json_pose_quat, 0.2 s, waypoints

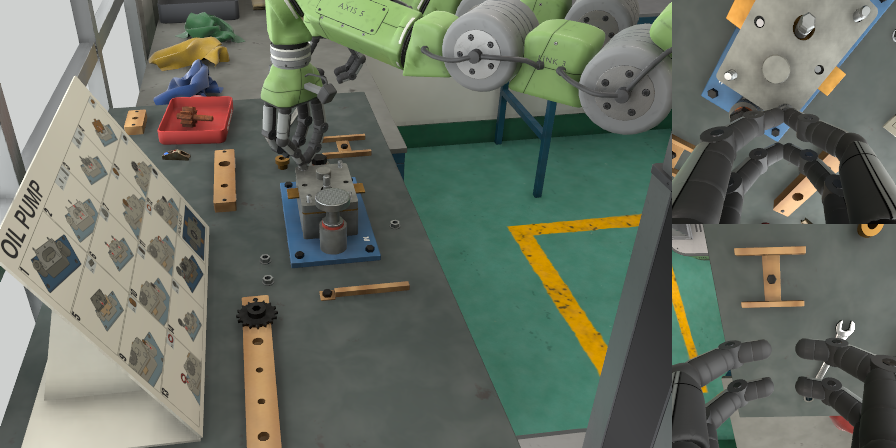R 444 -432 110, 0 0 -100, 100 1 0, 18, tips 18 -17 131, 18 17 130, -18 17 130, -18 -17 130. L 530 -177 94, 0 0 -100, 82 57 0, 0, tips 18 6 146, 18 -7 147, -18 -5 147, -18 5 146. Base. Camera 584 834 606, -10 -84 -54, -99 12 -2
{"right": {"position": [0.444, -0.432, 0.110], "rotation": [0.000, 0.703, 0.711, 0.000], "gripper": 0.018, "thumb": [0.018, -0.017, 0.131], "index": [0.018, 0.017, 0.130], "middle": [-0.018, 0.017, 0.130], "ring": [-0.018, -0.017, 0.130]}, "left": {"position": [0.530, -0.177, 0.094], "rotation": [0.000, -0.464, -0.886, 0.001], "gripper": 0.000, "thumb": [0.018, 0.006, 0.146], "index": [0.018, -0.007, 0.147], "middle": [-0.018, -0.005, 0.147], "ring": [-0.018, 0.005, 0.146]}, "base": [0.000, 0.000, 0.000]}

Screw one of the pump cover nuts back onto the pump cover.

{"right": {"position": [0.445, -0.433, 0.110], "rotation": [0.003, 0.704, 0.711, -0.004], "index": [0.018, 0.016, 0.130], "middle": [-0.018, 0.017, 0.131], "ring": [-0.018, -0.016, 0.131]}, "left": {"position": [0.530, -0.179, 0.094], "rotation": [-0.001, -0.497, -0.868, 0.001], "thumb": [0.018, 0.003, 0.143], "index": [0.018, 0.001, 0.142], "middle": [-0.018, 0.002, 0.142], "ring": [-0.018, -0.001, 0.141]}}
